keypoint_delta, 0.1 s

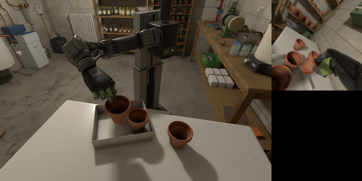R -99 310 360, 16 97 -16, 67 -23 -70, 1, tips 15 41 112, 26 58 112, 7 58 113, -12 48 56, -26 46 51. Camera 496, -2 61 80, 100 3 0

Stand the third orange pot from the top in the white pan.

R458499506503499497497501505t507527486i498489496m499487494r500500500l500499500
